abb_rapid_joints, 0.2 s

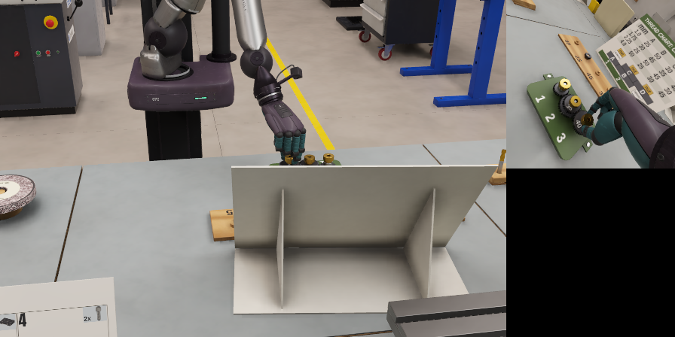R joints -69 33 -33 123 -45 -12 62, 405 292 62, 0 0 -100, 85 52 0, 10, tips 15 28 124, 16 63 125, 7 45 69, -10 42 62, -21 41 55. Torso joints 715. Base. Camera 1657 87 699, -88 8 -47, 9 100 0
MoveAbsJ [-68.9,33.1,-32.6,122.7,-44.6,-11.6,61.7], vmax, fine, tool0;
g_MoveTo 10.5;
Set_thumb [14.6,28.2,124.5];
Set_index [15.7,62.5,125.5];
Set_middle [7.0,44.7,69.4];
Set_ring [-9.9,42.0,62.0];
Set_little [-21.1,40.6,55.5];
Set_torso [715.3];
Set_base [0.0,0.0,0.0];

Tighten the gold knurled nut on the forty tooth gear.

MoveAbsJ [-68.9,33.0,-32.5,122.6,-44.6,-11.5,61.8], vmax, fine, tool0;
g_MoveTo 16.4;
Set_thumb [15.6,23.2,124.5];
Set_index [15.7,67.5,125.5];
Set_middle [7.0,44.7,68.6];
Set_ring [-10.1,41.9,61.3];
Set_little [-20.7,40.6,55.5];
